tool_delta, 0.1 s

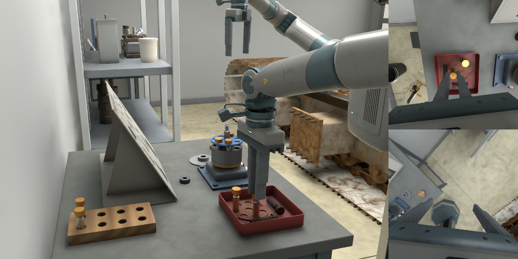R 176 137 1503, 0 100 0, 60 0 80, 128. L 145 395 773, 0 100 0, -36 0 93, 21. Base. Camera 470, 0 30 95, 100 1 0

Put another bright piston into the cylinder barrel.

R500500500 L499500487500500500491
